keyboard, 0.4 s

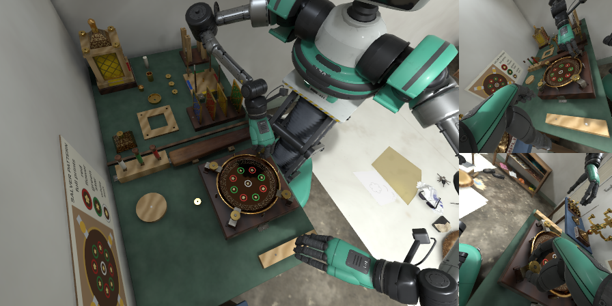R 168 704 431, 1 100 1, 38 1 -93, 19, tips 18 30 124, 25 62 125, 6 66 126, -10 43 56, -22 42 51. L 266 597 74, -16 98 9, 84 18 -51, 92, tips 15 7 124, 21 -100 126, 4 -101 125, -12 -101 122, -27 -100 105. Base. Camera 805, 7 86 50, 100 -8 0

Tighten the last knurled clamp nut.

R> d1 e6 x19 thumb -2 -2 1 middle 1 -1 -1 L> x1
